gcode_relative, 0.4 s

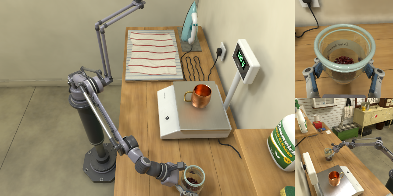R 783 0 64, 68 53 -50, 61 -79 0, 86. Camera 872 -368 952, -45 48 -75, 73 69 0

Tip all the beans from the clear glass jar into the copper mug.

G91 G1 X0.0 Y0.0 Z0.0 A0.0 B0.0 C0.0 S70.0
